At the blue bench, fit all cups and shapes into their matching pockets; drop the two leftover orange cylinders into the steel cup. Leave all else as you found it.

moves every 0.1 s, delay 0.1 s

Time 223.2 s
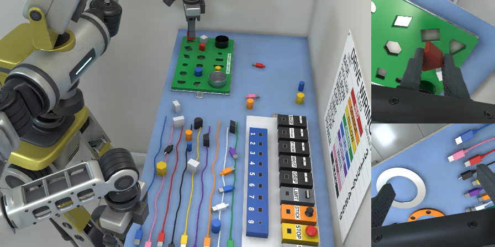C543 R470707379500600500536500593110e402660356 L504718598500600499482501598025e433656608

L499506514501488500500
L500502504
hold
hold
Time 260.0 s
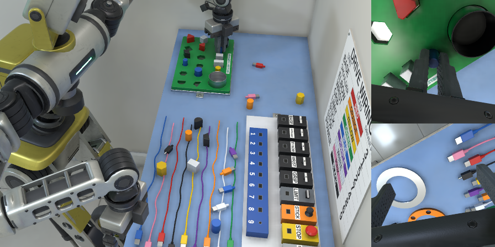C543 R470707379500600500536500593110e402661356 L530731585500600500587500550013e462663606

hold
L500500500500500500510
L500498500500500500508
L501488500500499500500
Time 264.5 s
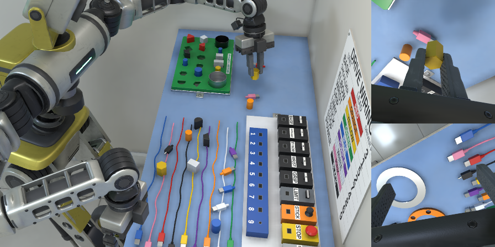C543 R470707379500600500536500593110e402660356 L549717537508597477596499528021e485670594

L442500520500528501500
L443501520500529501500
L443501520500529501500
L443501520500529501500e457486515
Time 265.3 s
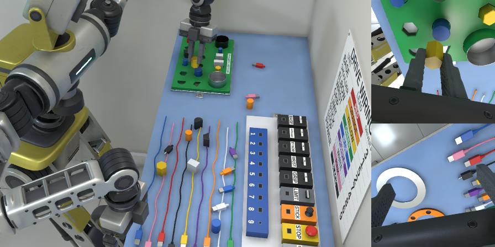C543 R470707379500600500536500593110e402660356 L504718553489597479588499452021e453659608

L487506504500508501500
L496502502
hold
hold
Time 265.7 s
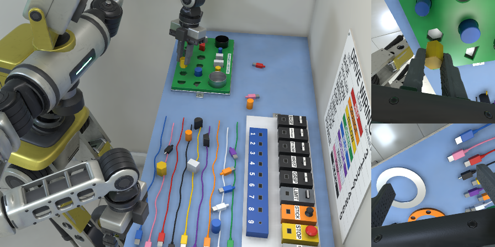C543 R470707379500600500536500593110e402660356 L497720555485597480580500440021e447657608

L500510500500499500500
L499520499
L499520499500499500500
L500515500
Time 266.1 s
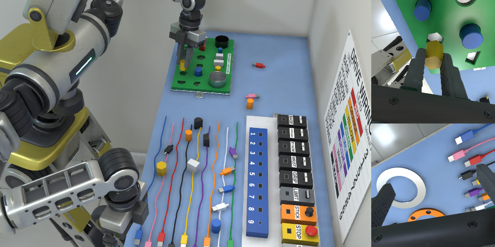C543 R470707379500600500536500593110e402660356 L497724555485597480581500441021e448657608

L500512500
L500510500
L500505500
hold
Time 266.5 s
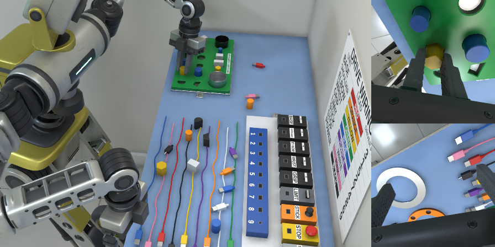C543 R470707379500600500536500593110e402660356 L497730555486597480581500442021e449657608

hold
L500501500500500500510
L500499500500500500508
L500489500
L501477498500500499500
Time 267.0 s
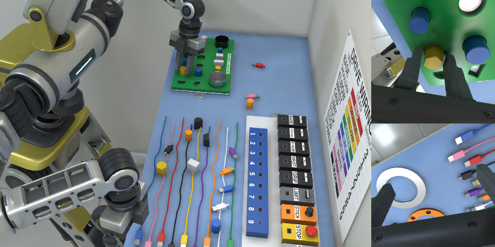C543 R470707379500600500536500593110e402660356 L497730555486597480581500442029e449657608

L503470486502503497500
L505470472504506494500
L509481456505509492500
L511493446507511490503
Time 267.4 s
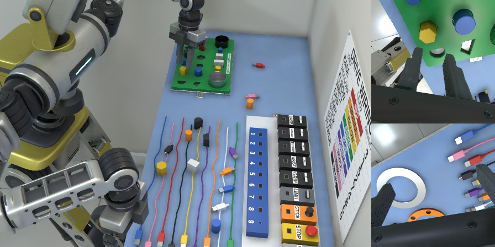C543 R470707379500600500536500593110e402660356 L498719549490598484579498438029e452658608

L512500441508512490500
L512501440508512490500e580528461
L512500440508512490500e577525446
L513501441509512490500
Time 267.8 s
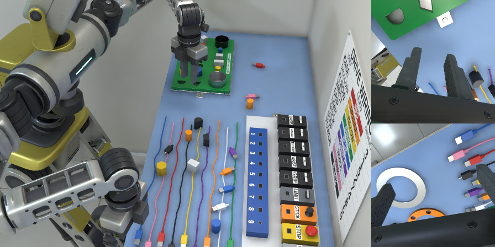C543 R470707379500600500536500593110e402660356 L503717525502600495566495425032e482669597

L512507441509512491500
L510511445509512491500e545503430
L507516461507510493500e527493450
L505518479505507495500e513493472
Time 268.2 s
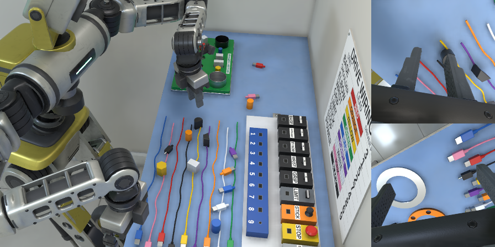C543 R470707379500600500536500593110e402661356 L508720500516598508552498414032e508676567

L502513492e505496489
L500505497500501499500e501500496
Le500500500
hold
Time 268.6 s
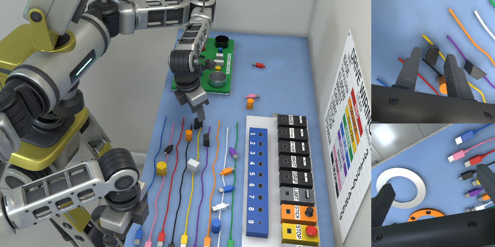C543 R470707379500600500536500593110e402661356 L509725495522597511546500411032e511674559

hold
L500508501
L500517502
L500518502
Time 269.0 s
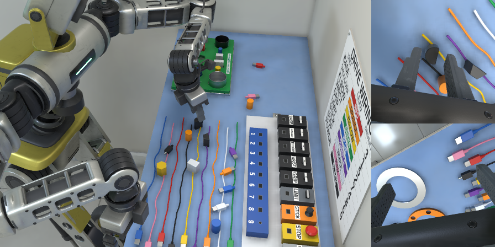C543 R470707379500600500536500593110e402661356 L509726495522597511546500411032e511674559

L500513500
L500507500
L500504500500500500468
hold
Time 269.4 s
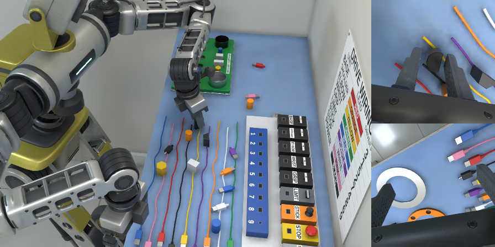C543 R470707379500600500536500593110e402661356 L509732495522597511546500411032e510677560

hold
hold
L500498499
L499490500500499500500
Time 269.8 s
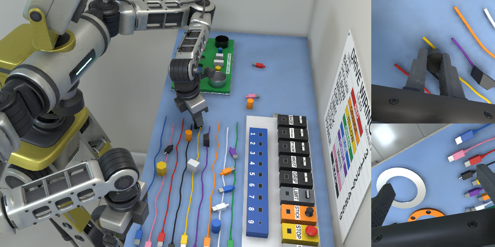C543 R470707379500600500536500593110e402661356 L509732495522597511546500411017e510677560

L499482501500494500500
L499476505500481500500e503481498
L498473509500468500500e503472497
Re499498500 L495476517500462501500e499469505
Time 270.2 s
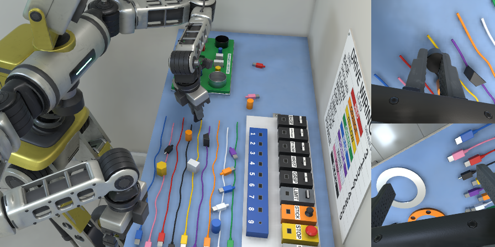C543 R470707379500600500536500593110e402661356 L509724496519597515562499422017e511673559

L493482524500460501500e494472514
L492489528500459500500e491485521
L492495530501459500500e489497524
L491499531500460500500e485501529
